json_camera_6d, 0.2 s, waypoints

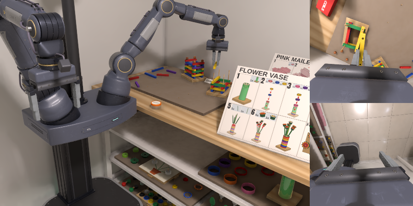R -270 17 817, -1 92 39, -71 27 -65, 110. L 333 -219 1611, -1 92 40, -96 -12 27, 11. Base. Camera 1426, 0 -92 -39
{"right": {"position": [-0.270, 0.017, 0.817], "rotation": [0.702, 0.283, -0.653, -0.712, 0.272, -0.648], "gripper": 0.110}, "left": {"position": [0.333, -0.219, 1.611], "rotation": [-0.295, 0.376, -0.879, -0.956, -0.124, 0.267], "gripper": 0.011}, "base": [0.000, 0.000, 0.000]}

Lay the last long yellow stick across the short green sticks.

{"right": {"position": [-0.270, 0.017, 0.817], "rotation": [0.703, 0.283, -0.653, -0.712, 0.273, -0.647], "gripper": 0.110}, "left": {"position": [0.385, -0.192, 1.574], "rotation": [-0.490, 0.337, -0.804, -0.872, -0.195, 0.449], "gripper": 0.009}, "base": [0.000, 0.000, -0.001]}
